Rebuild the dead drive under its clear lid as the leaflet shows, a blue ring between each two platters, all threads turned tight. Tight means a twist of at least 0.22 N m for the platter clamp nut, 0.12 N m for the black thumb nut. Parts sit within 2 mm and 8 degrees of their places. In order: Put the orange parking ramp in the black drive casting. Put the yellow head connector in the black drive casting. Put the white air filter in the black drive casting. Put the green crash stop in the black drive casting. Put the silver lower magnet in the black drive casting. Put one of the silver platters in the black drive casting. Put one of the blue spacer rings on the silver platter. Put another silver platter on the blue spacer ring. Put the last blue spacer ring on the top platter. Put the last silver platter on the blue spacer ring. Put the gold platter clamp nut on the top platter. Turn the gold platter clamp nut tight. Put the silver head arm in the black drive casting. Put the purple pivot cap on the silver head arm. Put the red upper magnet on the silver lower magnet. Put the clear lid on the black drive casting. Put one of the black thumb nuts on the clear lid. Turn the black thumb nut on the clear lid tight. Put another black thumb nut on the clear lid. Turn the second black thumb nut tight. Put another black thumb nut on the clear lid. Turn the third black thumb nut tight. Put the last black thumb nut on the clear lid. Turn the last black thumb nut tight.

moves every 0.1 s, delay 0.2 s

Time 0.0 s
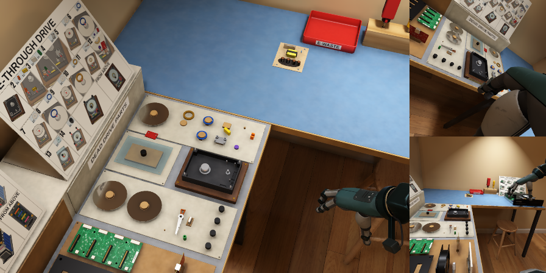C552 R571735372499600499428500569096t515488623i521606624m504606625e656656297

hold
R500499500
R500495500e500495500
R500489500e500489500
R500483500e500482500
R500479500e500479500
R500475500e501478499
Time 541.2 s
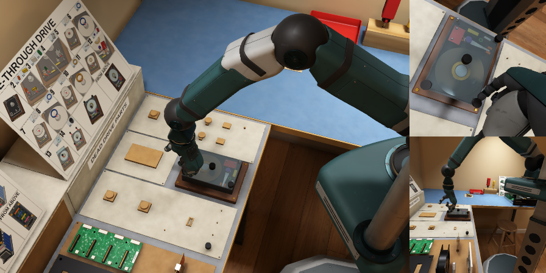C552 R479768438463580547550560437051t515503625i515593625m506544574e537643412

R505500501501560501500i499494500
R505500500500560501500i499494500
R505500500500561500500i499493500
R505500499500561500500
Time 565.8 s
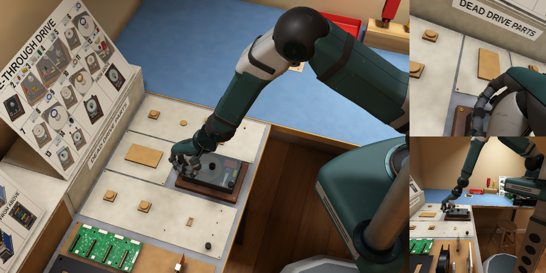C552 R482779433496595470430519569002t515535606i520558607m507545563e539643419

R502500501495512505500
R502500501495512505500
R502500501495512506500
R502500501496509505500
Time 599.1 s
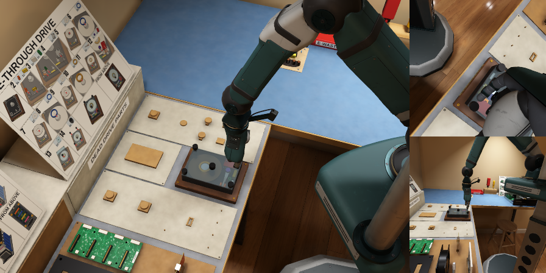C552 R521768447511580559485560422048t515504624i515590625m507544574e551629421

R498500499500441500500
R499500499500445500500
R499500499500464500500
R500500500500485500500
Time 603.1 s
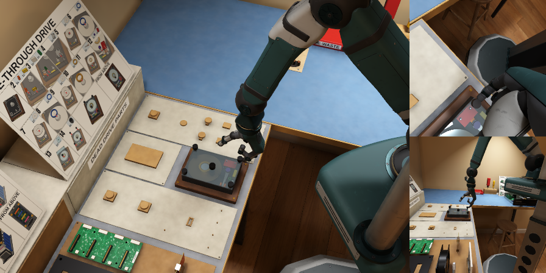C552 R517768445443580518576560476047t515504624i515588625m507544574e554627422

R500500499500444501500i500497500
R500500499500441500500i500499500
R500500499500440500500i501500500
R501500499500440500500i501501500
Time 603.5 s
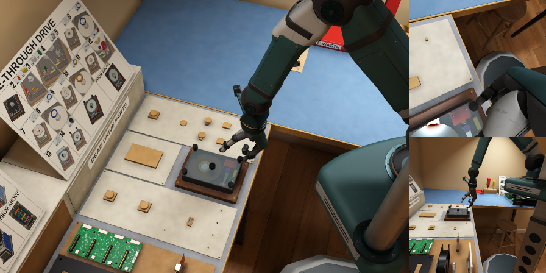C552 R518768443442580482576560524046t515504624i514584626m507544574e555627425

R501500499500440500500i502502500
R501500499500440500500i501502500
R502500499500440500500i501502500
R502500499500441500500i500503500
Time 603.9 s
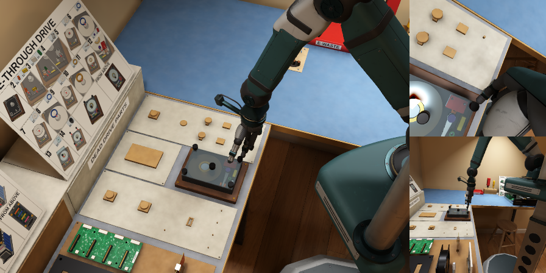C552 R519768441476580445533560573047t515504624i515586626m507544574e556628427

R502500500500440500500
R501500500500440500500
R501500501500440500500i500501500
R502500501500441500500
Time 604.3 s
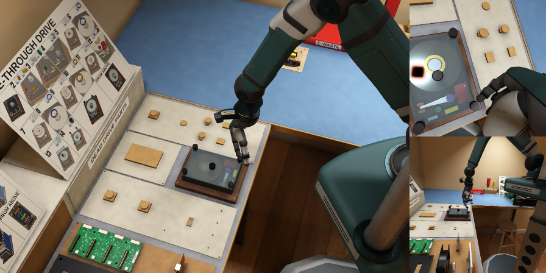C552 R522768441525580445467560573048t515504624i515589626m507544574e554630428

R502500502500441500500
R501500502500441500500
R500499502500440500500
R500499501500440500500
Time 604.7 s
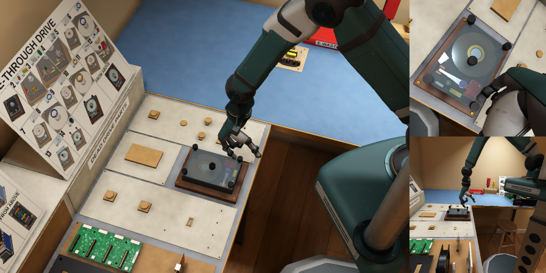C552 R524768443558580482424560524048t515504624i515590626m507544574e552631426

R500500501500440500500
R500500501500441500500
R499500502500441500500
R499500501500441500500
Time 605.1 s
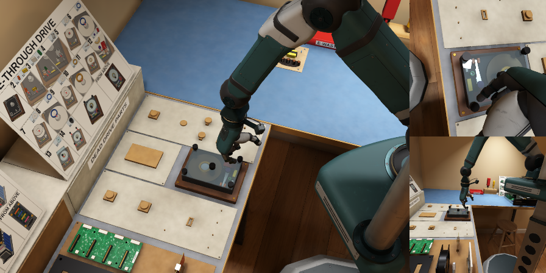C552 R523768445551580531432560458048t515504624i515590626m507544574e551631423

R499500501500441500500
R499500501500440500500
R499500500500440500500
R498500500500441500500
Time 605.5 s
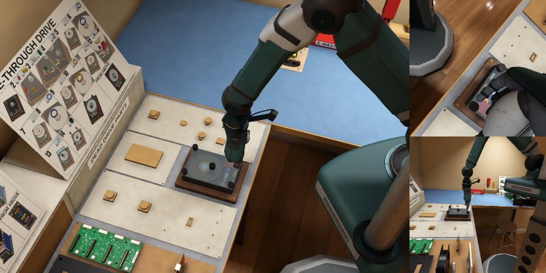C552 R521768447511580559486560422048t515504624i515590626m507544574e551629421

R498499499500441500500
R499500499500445500500
R500500499500464500500
R500500500500485500500
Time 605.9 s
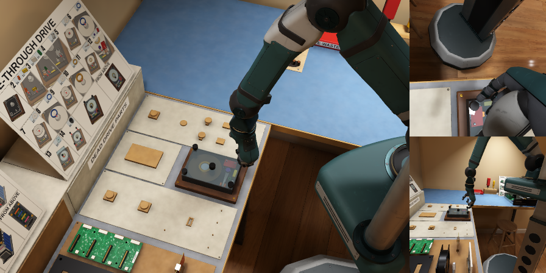C552 R519768446463580548549560437048t515504624i515590626m507544574e553628421

hold
hold
R496500503
R494500506500505500500
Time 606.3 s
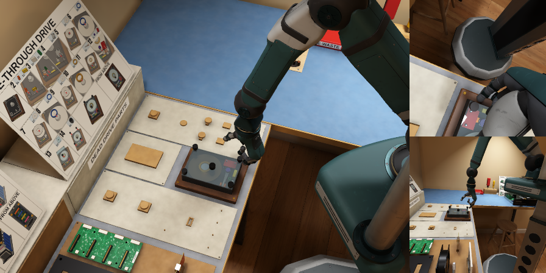C552 R518768446453580538562560450048t515504624i515590626m507544574e553627421

R497500506500524500500
R501500505500545500500
R504500504500557500500i500497500
R505501503500560500500
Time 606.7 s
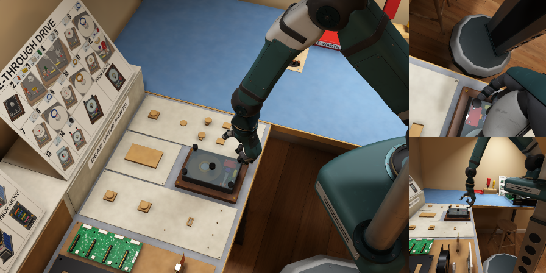C552 R518768448463580547550560437050t515504624i515593625m507544574e552628421

R505501502500560500500i499496500
R505500501501561501500i499495500
R504500499501561501500i499495500
R505500498500560500500i499494500
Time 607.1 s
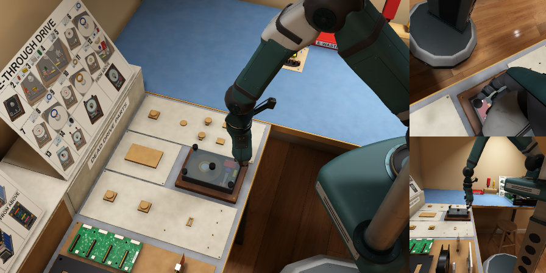C552 R522768449510580559487560421050t515504624i516593625m507544574e551630423

R505500497500560500500i499493501
R504500497500560500500
R503500496500561500500i499492501
R502501495500561500500
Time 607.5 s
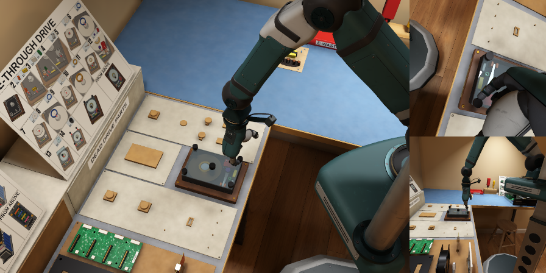C552 R525768446551580532433560457050t515504624i515593625m507544574e552631425

R501501494500561500500i499491501
R501500494500561500500
R500500494500560500500
R499500494500560500500i500492500
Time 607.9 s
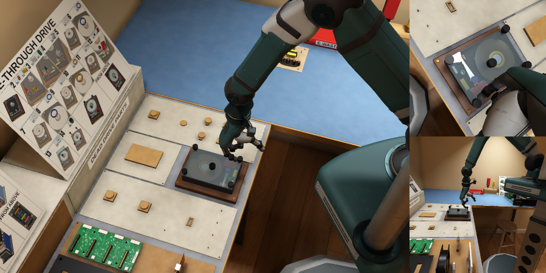C552 R525768442558580483423560522049t515504624i515591625m507544574e553630427

R498500495500561500500i500491500
R498500496500561500500
R497500497500560500500
R496500497499560499500
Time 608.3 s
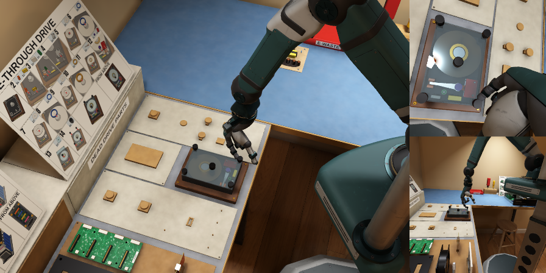C552 R522768440525580446465560572049t515504624i515591625m507544574e555629427

R496500498499561499500
R496500499500561499500i499491501
R497500500500560500500i499490501
R497500501500560500500
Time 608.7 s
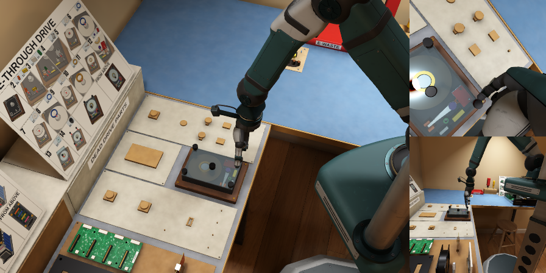C552 R518768440476580445531560574049t515504624i516592625m507544574e555628426

R498501502499560499500i499489500
R497501503499561499500
R498500504500561500500i499489500
R498500504500557500500
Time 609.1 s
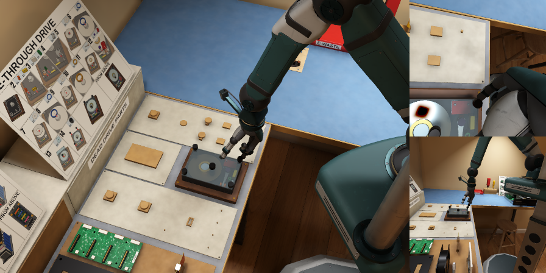C552 R516768443443580480576560526049t515504624i515591625m507544574e554627424

R502500501500537500500i499489501
R505500499500512500500
R504500498500480501500
R501500499500456501500i500495500
